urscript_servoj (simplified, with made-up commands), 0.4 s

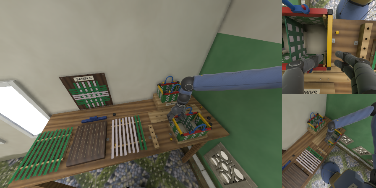R joints 101 49 -118 122 -69 -3 58, 615 -268 147, -2 1 -100, -21 98 2, 35, tips 0 -30 176, 15 28 178, -15 28 178. Torso joints 802. Base. Camera 142 -4 827, 76 3 -65, 4 -100 0
servoj([1.7588, 0.8488, -2.0675, 2.1208, -1.1986, -0.0610, 1.0116])
rq_move(197)
set_thumb([0.000, -0.030, 0.176])
set_index([0.015, 0.028, 0.178])
set_middle([-0.015, 0.028, 0.178])
set_torso([0.802])
set_base([0.000, 0.000, 0.0000])

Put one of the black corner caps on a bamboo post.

servoj([1.7847, 0.8619, -2.0531, 2.1334, -1.2227, -0.0350, 1.0140])
rq_move(196)
set_middle([-0.015, 0.028, 0.177])
set_base([0.000, 0.000, -0.0001])
